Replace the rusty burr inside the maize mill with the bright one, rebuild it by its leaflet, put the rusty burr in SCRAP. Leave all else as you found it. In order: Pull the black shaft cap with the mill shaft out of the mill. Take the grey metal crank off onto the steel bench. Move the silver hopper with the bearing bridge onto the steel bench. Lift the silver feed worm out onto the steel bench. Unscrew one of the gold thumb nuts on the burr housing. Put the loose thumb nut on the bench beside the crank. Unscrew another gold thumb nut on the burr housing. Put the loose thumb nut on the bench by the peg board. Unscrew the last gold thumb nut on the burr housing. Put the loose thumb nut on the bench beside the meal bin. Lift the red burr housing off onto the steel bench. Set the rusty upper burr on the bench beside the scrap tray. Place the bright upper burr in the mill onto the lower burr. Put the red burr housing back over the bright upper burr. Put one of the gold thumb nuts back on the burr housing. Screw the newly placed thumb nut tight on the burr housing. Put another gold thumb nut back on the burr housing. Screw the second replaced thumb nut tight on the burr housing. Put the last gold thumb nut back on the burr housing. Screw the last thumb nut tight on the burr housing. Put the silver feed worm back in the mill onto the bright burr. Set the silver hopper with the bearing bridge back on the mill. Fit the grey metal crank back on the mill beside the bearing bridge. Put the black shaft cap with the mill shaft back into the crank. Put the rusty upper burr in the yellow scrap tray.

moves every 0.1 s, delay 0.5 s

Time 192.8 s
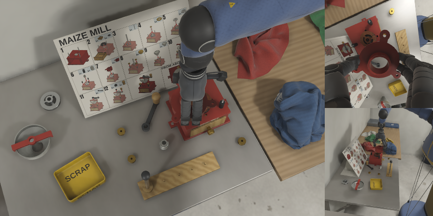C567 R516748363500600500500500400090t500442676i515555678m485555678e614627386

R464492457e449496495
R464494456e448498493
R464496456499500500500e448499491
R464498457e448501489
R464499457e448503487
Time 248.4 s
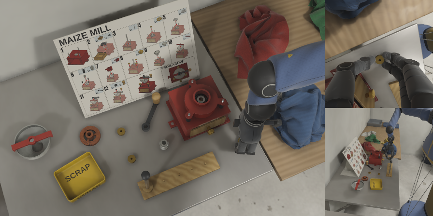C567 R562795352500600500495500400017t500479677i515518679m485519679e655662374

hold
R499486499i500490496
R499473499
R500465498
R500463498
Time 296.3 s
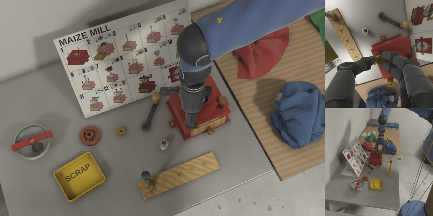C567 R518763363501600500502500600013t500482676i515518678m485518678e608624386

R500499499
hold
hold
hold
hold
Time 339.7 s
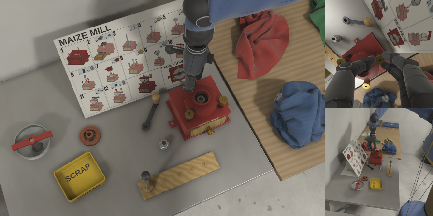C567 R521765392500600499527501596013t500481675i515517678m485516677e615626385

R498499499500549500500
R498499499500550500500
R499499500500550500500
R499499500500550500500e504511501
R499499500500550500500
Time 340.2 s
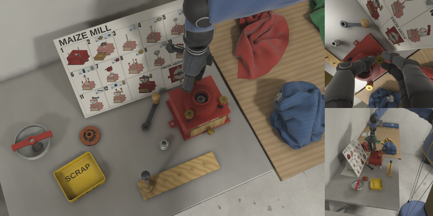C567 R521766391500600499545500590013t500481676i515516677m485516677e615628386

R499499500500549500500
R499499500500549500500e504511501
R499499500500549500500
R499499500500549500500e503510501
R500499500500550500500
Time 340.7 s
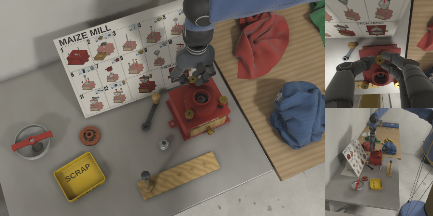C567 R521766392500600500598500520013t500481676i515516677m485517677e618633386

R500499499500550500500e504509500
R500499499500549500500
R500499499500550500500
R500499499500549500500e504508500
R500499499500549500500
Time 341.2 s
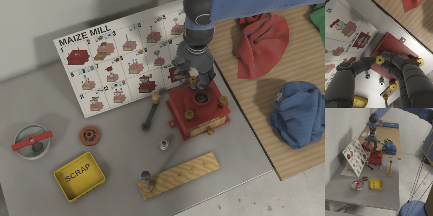C567 R521766393500600500577500436013t500481675i515517677m485517677e620638387

R500499498500549500500
R500499498500550500500e503510500
R500499498500550499500
R500499498500550499500
R500499498500549500500e502508500
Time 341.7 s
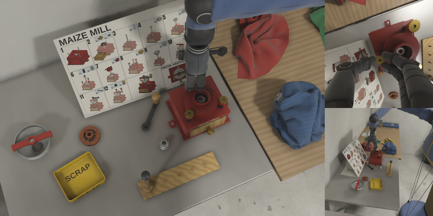C567 R522766393499600500497500400013t500481675i515517677m485517677e622642387

R500499498500549500500
R499499498500549500500
R499499498500549500500e501508500
R499499497500550500500m500493498
R499499497500549500500e502505500
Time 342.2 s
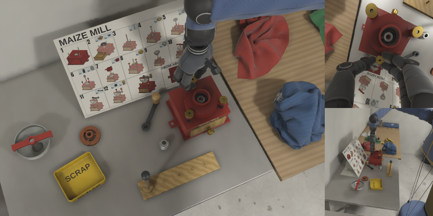C567 R522766393500600500419500442013t500481676i515517677m485516677e623646387

R499499498500549500500
R498499498500549500500
R498499497500550500500e502508500
R498499498500544500500t500508497i500494498m500496499
R499499498500528500500t500502500i500499500m500499500e499499499
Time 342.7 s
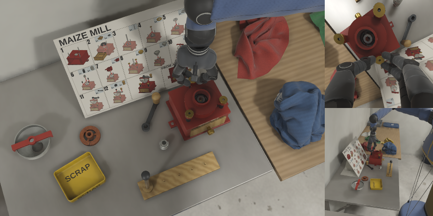C567 R522766392500600500404500527013t500480676i515516677m485516677e624649387

R499499498500507500500t500499500i500501500m500501500e498490500
R500499499500483500500t500498500i500503500m500502500e497486500
R500498499500466500500t500497500i500503500m500503500
R500499499500458500500
R501496499500454500500e500493499
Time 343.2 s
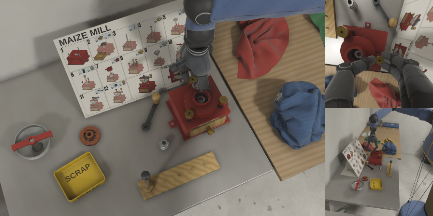C567 R522766392500600500456500590014t500480676i515516677m485516678e624652387

R501496500500451500500i500502500m500503500e500491499
R500497500500450500500i500502500e501492499
R499498500500450500500t500499500i500503500
R499498500501450500500
R499498500501450500500m500501500e499494500
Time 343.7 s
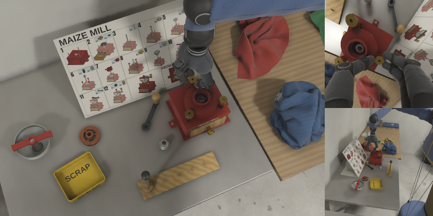C567 R522766392500600500421500561021t500477676i515520677m485520678e623647387

R500499499500450500500
R499498499500450500500e498493500
R499499499500450500500t500499500
R498498500500450500500e498493500
R499499499500451500500
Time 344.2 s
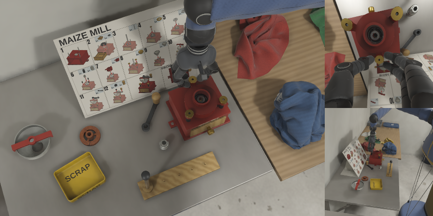C567 R522765392500600501403500475024t500476676i515523677m485523678e622643387

R499498498500452501500
R499498498501453501500
R499499498501453500500i500501501
R499499498501451500500
R498498499500450500500
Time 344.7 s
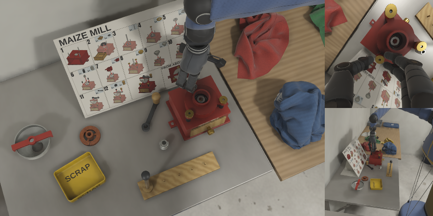C567 R522765393500600500461500408026t500475676i515523678m485523678e621639387

R499498498500450500500e497494500
R499498498500450500500
R500498498501450500500e497491499
R500499498501450501500m500502501
R500498497500450500500e497491499
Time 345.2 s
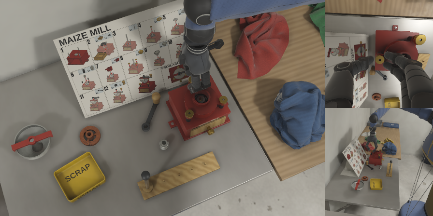C567 R521765393500600500555500416026t500475676i515524678m485523678e620636386

R500498498500451500500
R499498498500450500500e495490499
R500499498500450500500
R500498498500450500500
R500499498500450500500e496491499
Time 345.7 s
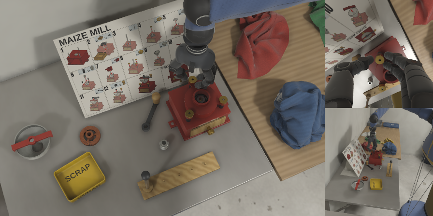C567 R521765392500600500599500483026t500475676i515524678m485523678e618632386

R500499498500450500500
R500499498500450501500t500501501i500498500m500498500
R500499498500463501500t500504501i500495500m500494500
R501500499500481500500t500504500i500495500e502504501
Rt500506500i500495500m500495500
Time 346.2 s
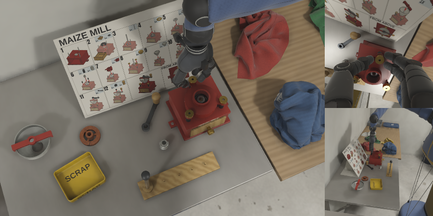C567 R521765392500600499573500568026t500475676i515524678m485524678e615627385

Rt500504499i500498499m500498499
R500498498501500500500t500508497i500495498m500495498
Rt500513495i500492497m500492497
R500499499t500514494i500492497m500490496
R500499499500501500500i500491497m500490496
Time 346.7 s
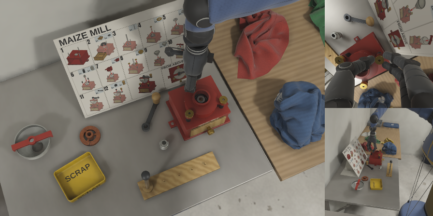C567 R521766392500600499519501598019t500478677i515519678m485519678e613624385

R499498499500515500500
R499498500500534500500t500513495
R499498500500546500500
R499498499500550500500e505513502
R499498499500551500500
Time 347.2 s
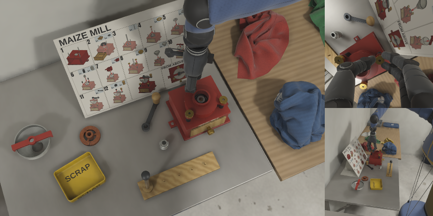C567 R521766391500600500519500598014t500480676i515516677m485517677e614624385

R499498500500551500500
R500498500500550500500e504512501
R500498499500551500500
R499498499500550500500e504510501
R500498499500550500500
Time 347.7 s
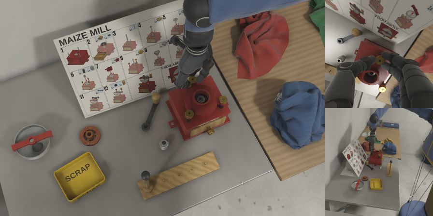C567 R521766392500600500583500556013t500481676i515516677m485517677e616630386

R500498499500550500500e503509500
R500498499500550500500
R500498499499550500500
R500498499499550500500e503511501
R500499498500551499500
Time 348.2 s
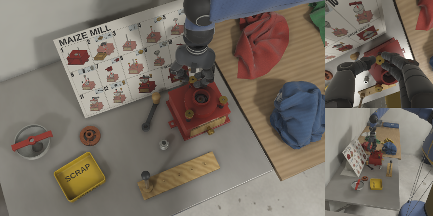C567 R521766392500600500597500477013t500481676i515516677m485517677e618634386

R499498498500551499500e502508501
R499498498500550500500
R500498498500550500500
R500498498500550500500e504509500
R499499498500550500500
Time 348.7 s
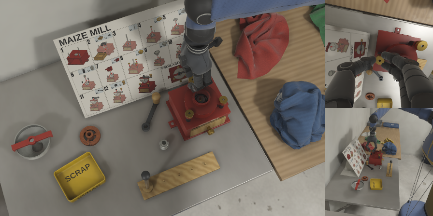C567 R521766393499600500541500409013t500481676i515516677m485517677e621639386

R499498498500550500500e502508500
R499498498500550500500
R499498498500550500500e502508500
R499498498500550500500
R498498498500551500500e502508500
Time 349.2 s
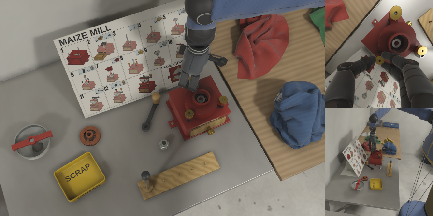C567 R522766393500600500453500412013t500481676i515516677m485517677e622643387

R498498498500551500500
R498498498500550500500e501507500
R498498498500550500500
R498498498500550500500
R498498499500550500500e500508500
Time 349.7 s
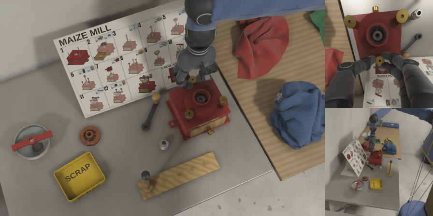C567 R522766392500600500401500484013t500481676i515516677m485517677e623647387

R498498499500549500500t500510497i500494498m500492498
R498498499500534500500t500504499i500498499m500497499e500500500
R499498499500514500500t500499500i500501500m500501500e499492500
R500498499500490500500t500498500i500502500m500502500e497484500
R500498499500471500500t500497499i500503500m500503500
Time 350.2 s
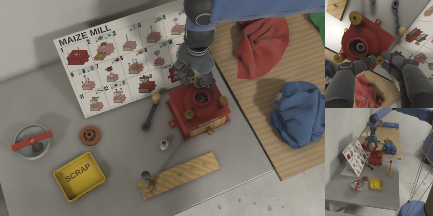C567 R522766392500600500427500568013t500481676i515515677m485517677e624651387

R500497499500460500500i500504500m500504500e500491499
R501497499501454500500t500498499i500503500
R501497499501451500500t500499500i500503500
R500496500500450500500i500503500e500493500
R500499500500451500500m500501500e499492500
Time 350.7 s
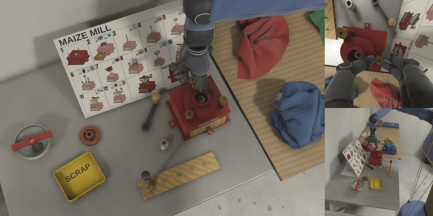C567 R522766392500600500448500585018t500478677i515517677m485519678e623648387

R500499500500450500500i500502501
R500499499500450500500
R499498500500450500500t500499500m500501500e499495500
R499498500500450500500
R499498499501450500500e499490499
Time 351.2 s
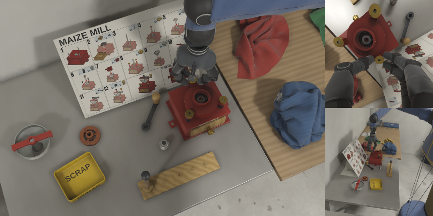C567 R522765392500600500401500517024t500476676i515521677m485522678e622644387

R499499498501450501500
R499498499500451500500
R499498499500452500500
R498499499500453500500
R499499498500453500500i500501500
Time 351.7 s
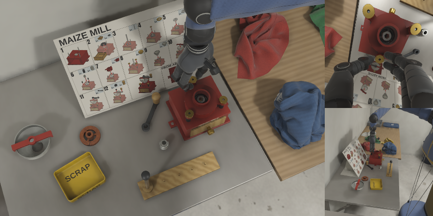C567 R522765393500600500427500432026t500475676i515523678m485523678e621640387

R499499498501451500500i500502500
R499498498501449501500i500502500
R499498498500450500500i500501500e497493500
R499498499500451500500
R499499498500450500500e496492500
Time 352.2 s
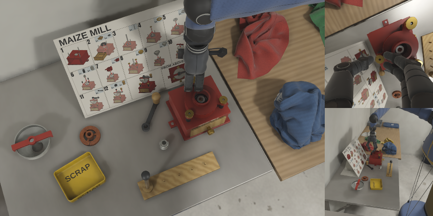C567 R521765393500600500506500400025t500475676i515522678m485523678e620636386

R500499497500450500500
R500498497501450501500e496490498
R500498498501450501500
R500498498500450500500
R499498498500450500500
